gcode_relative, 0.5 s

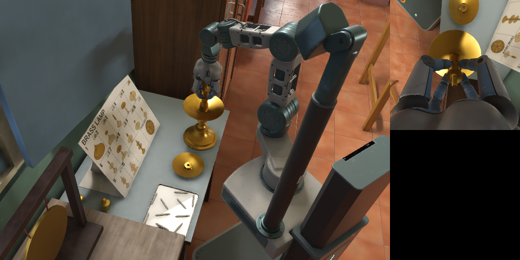R 501 26 269, 0 0 -100, 99 13 0, 29, tips 0 -24 157, 24 0 157, 0 24 158, -24 0 158. Base. Camera -376 748 1217, 55 -43 -72, -56 -83 7

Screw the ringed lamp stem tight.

G91 G1 X-0.3 Y0.0 Z-0.3 A-0.3 B0.1 C59.5 S28.8
